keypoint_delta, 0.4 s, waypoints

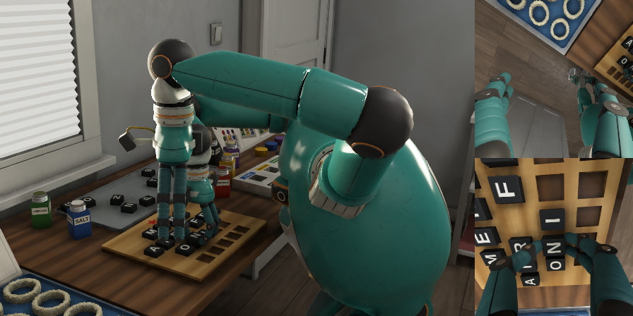R -86 565 1083, 0 100 -1, 87 -1 -49, 31, tips 0 -25 145, 12 24 147, -12 24 146. L -92 348 749, 0 100 0, -2 0 100, 126, tips 0 75 145, 12 -74 147, -12 -74 147. Base. Camera 606, 1 32 95, 100 -2 0

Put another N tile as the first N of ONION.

R499507498514501492488501507t500503500i500498500m500498500 L500500500 B500500500
